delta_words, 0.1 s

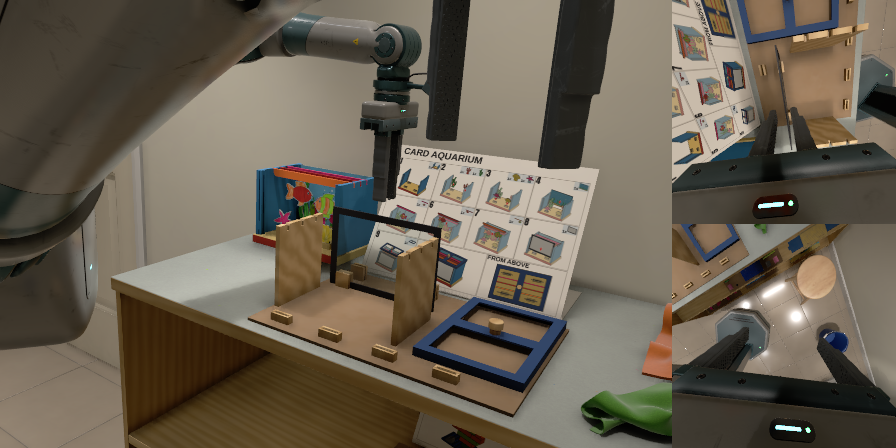R 113 40 404, 0 100 -1, 34 -1 -94, 128. L 100 215 1022, 0 100 1, -56 0 -83, 26. Base. Camera 423, 1 26 96, 100 -5 0

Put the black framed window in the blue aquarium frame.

R away 1 L right 3 down 14 near 6 tipaway 0 open 3 B500500500
